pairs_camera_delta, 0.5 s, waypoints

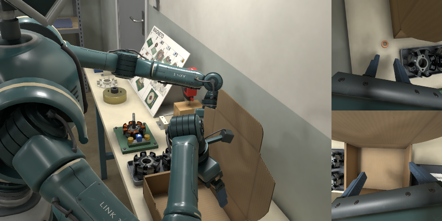R 100 188 837, 28 71 64, 56 42 -71, 110. L 146 116 1111, -4 100 4, -100 -4 -4, 37. Base. Camera 720, 3 -87 -49

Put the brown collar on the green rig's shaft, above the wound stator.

R: position x=+0 y=+0 z=+0 | L: position x=+12 y=+48 z=-14 rotation rx=-3.5 ry=+10.4 rz=+5.1 | base forward=+0 left=+0 turn_left=+0.0
